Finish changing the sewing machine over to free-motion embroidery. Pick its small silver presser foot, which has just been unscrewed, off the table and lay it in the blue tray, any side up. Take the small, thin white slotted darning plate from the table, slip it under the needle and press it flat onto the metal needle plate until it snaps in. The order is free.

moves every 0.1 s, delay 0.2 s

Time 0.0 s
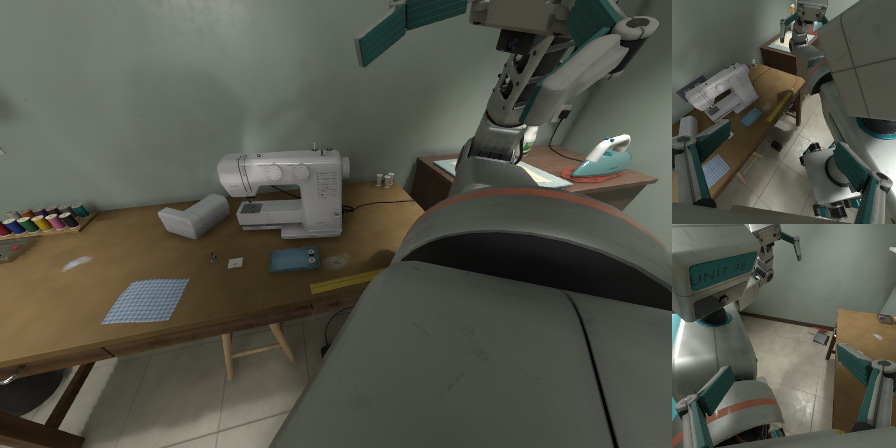C538 R516504301426546451439484578144e580549369 L445494249549562561562524425144e379523176

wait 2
Re495499502
hold
Re489500505
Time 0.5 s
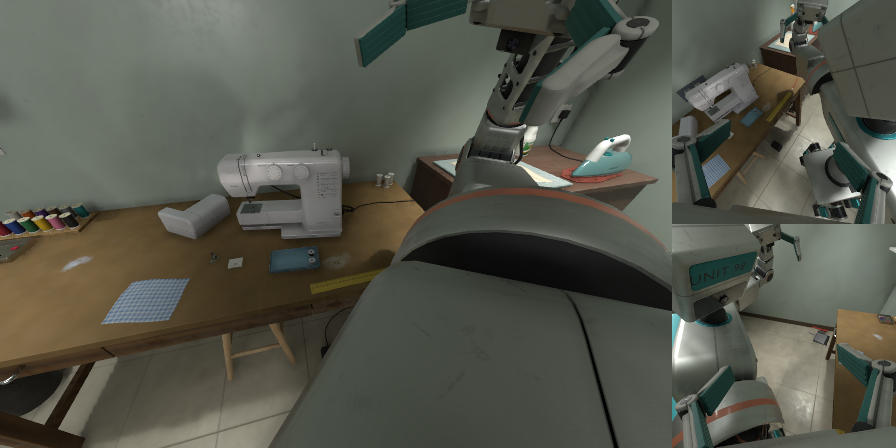C538 R516504301426546451439484578144e580549369 L445494249549562561562524425144e379523176

Re487500506
Re485498506
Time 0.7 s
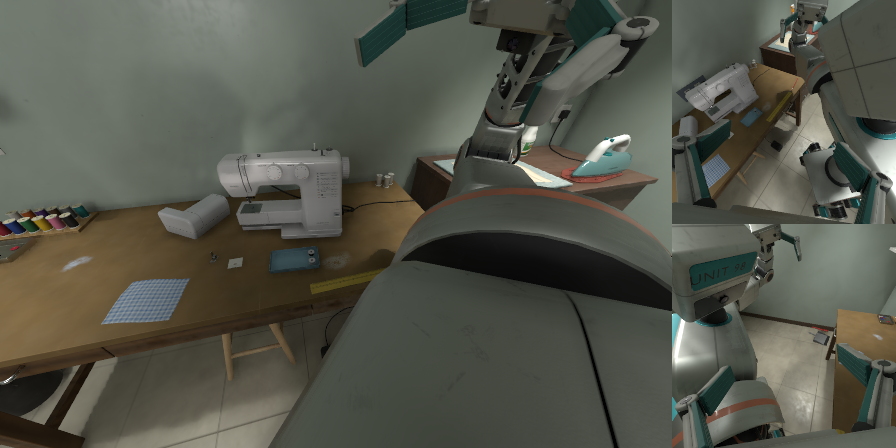C538 R516504301426546451439484578144e578549370 L445494249549562561562524425144e379523176

R496502502500501500500
R487506506499503499500
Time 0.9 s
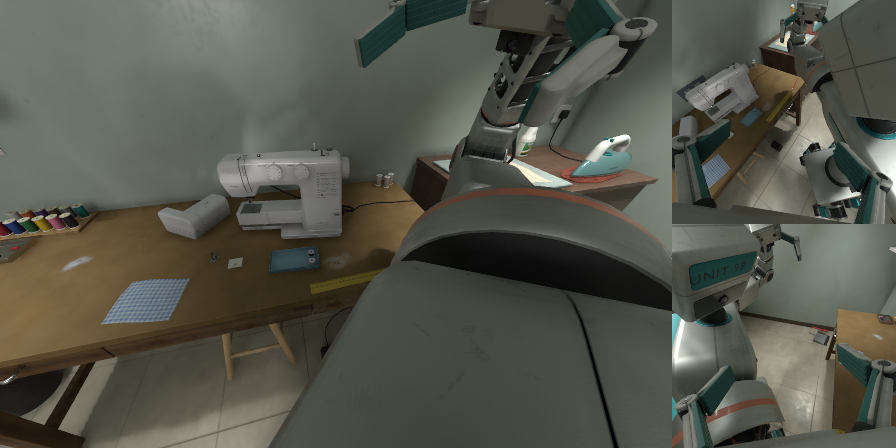C538 R516504301426546451439484578144e577549371 L445494249549562561562524425144e379523176

R475513511498505498500
R461519517498508497500
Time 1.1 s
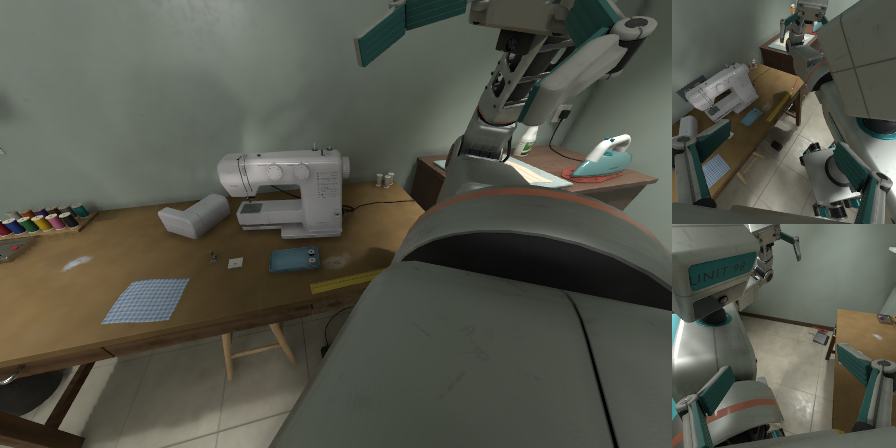C538 R516504301425545451439484578144e575549372 L445494249549562561562524425144e379523176

R451524522497510497500e480519506
R445527525497511497500e483520504
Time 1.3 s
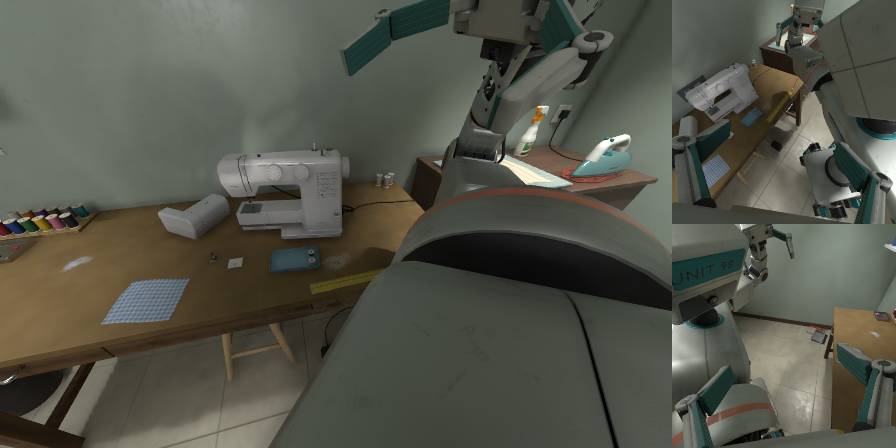C538 R511507303425546453442486580144e573550372 L445494249549562561562524425144e379523176

R442529526497512497500e486520503
R441530527497513497500
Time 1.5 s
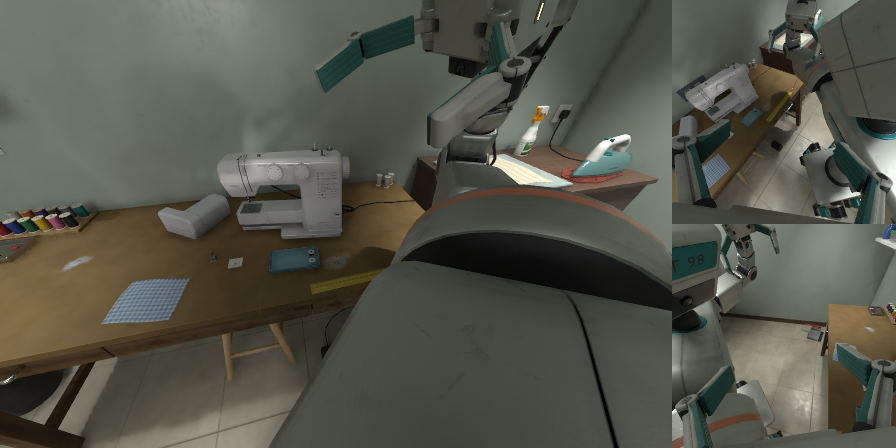C538 R503511307423547456446489583144e570553373 L445494249549562561562524425144e379523176

R440531527497514497500
R440531527496514497500
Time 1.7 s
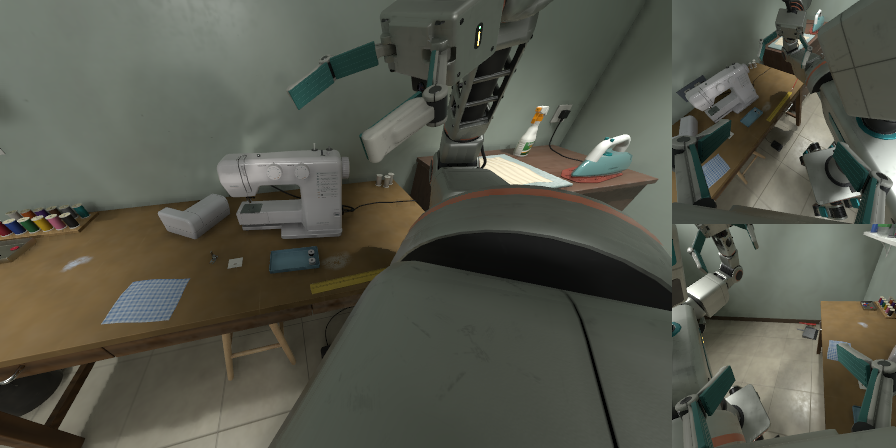C538 R493516311421547460451491587144e567556374 L445494249549562561562524425144e379523176

R441531528496516496500
R442532528495518495500e505489500
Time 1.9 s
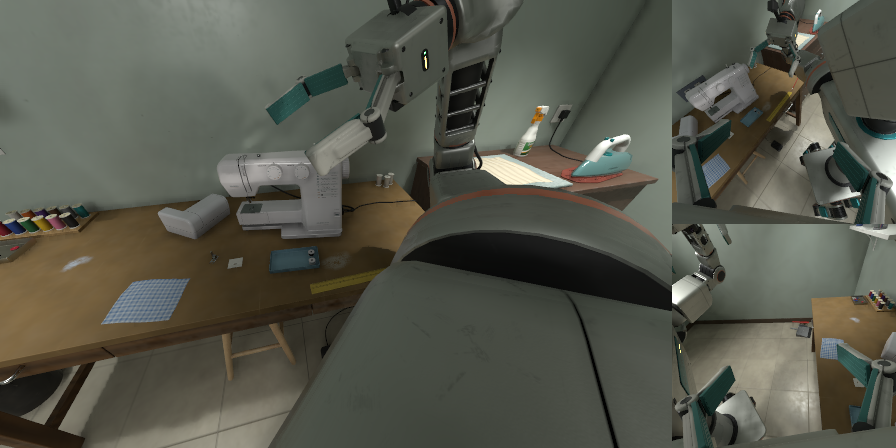C538 R483521315420548465458494590144e567558374 L445494249549562561562524425144e379523176

R444533528495520495500e499486502
R449532526495522495500e485488505
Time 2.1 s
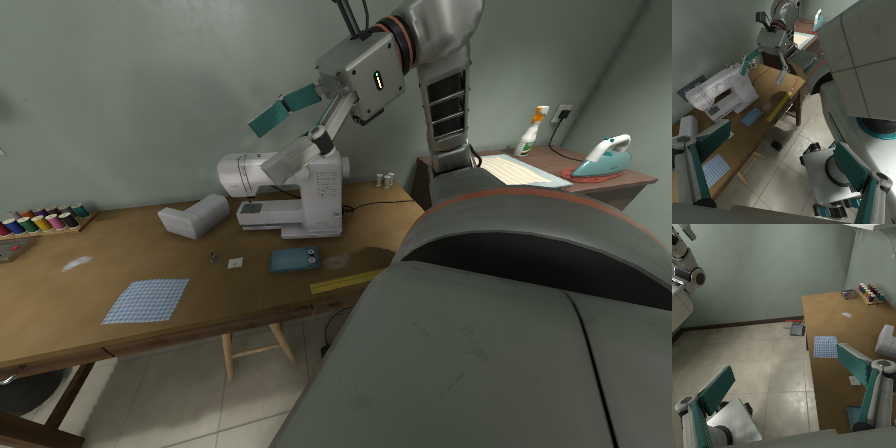C538 R473526320418550471465498594144e567559373 L445494249549562561562524425144e379523176

R455531524494523494500
R462528521494524494500
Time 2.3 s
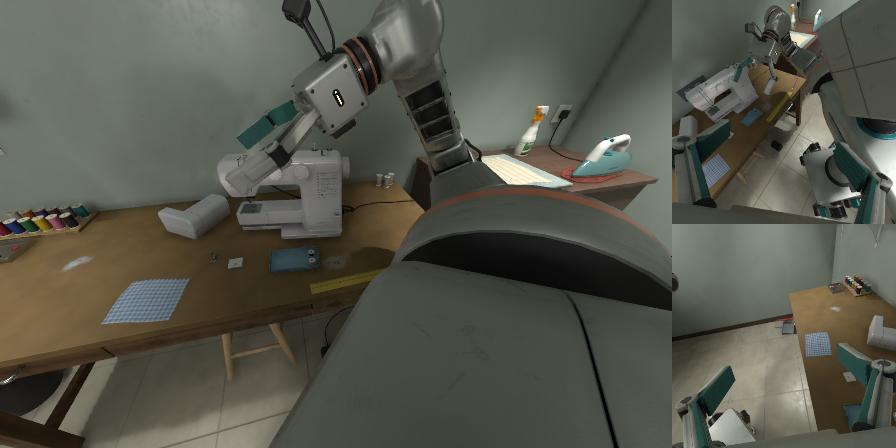C538 R463532324418552479476502597144e568556374 L445494249549562561562524425144e379523176

R467526519494524494500
R470525517494524494500
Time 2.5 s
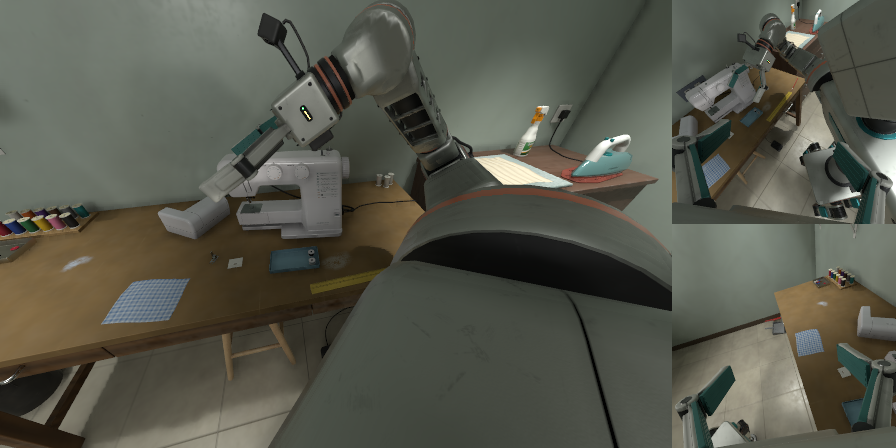C538 R456537328417555487489506599144e564555375 L445494249549562561562524425144e379523176

R472525517494524494500
R473525516494524494500
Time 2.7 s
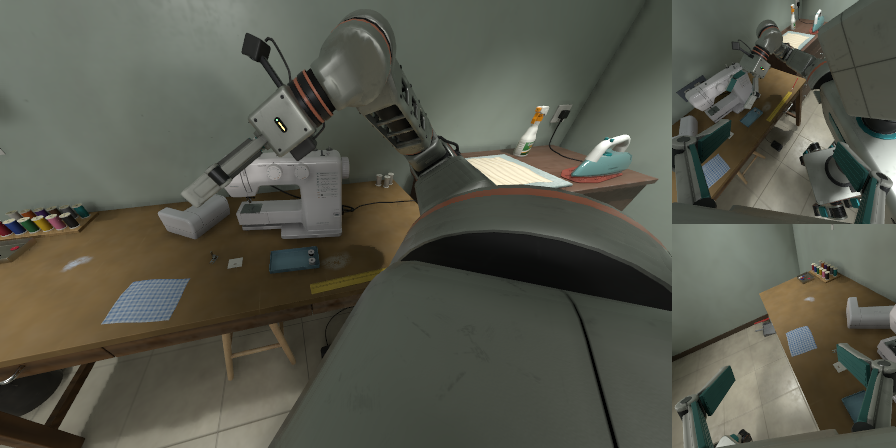C538 R451541331418558496502510599144e557555376 L445494249549562561562524425144e379523176

R474524516494524494500
R474524516494524493500
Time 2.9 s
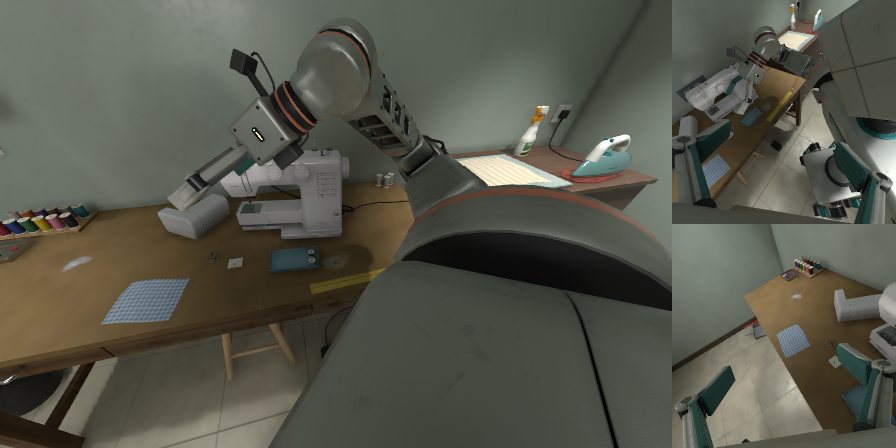C538 R446546334421561505516513598144e550554377 L445494249549562561562524425144e379523176

R474524516494524493500
R474525516494523493500e461489498
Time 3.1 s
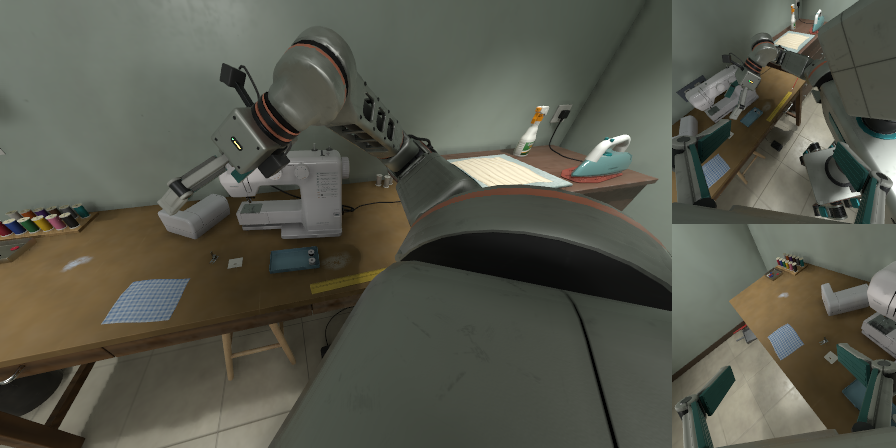C538 R441550336424564513529516594144e543554378 L445494249549562561562524425144e379523176

R475525516494523494500e466483497
R475525515494523494500e468478496
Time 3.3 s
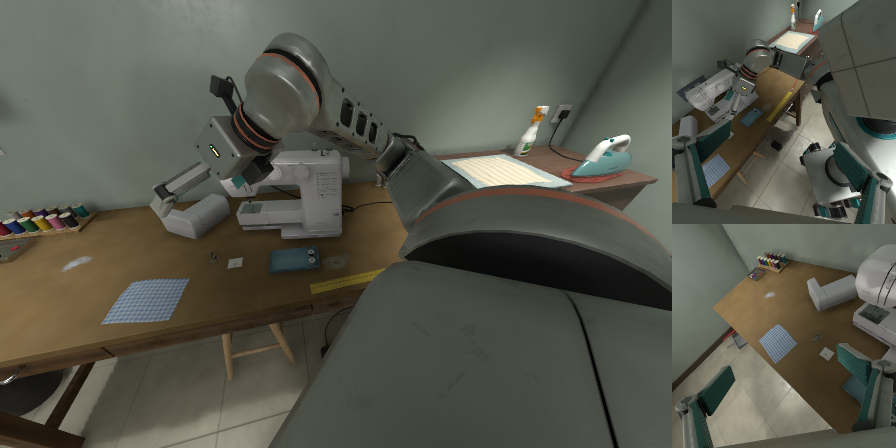C538 R437554339429568520543518589144e536553378 L445494249549562561562524425144e379523176

R475525515494523493500e468474495
R474524515494523493500e467473493
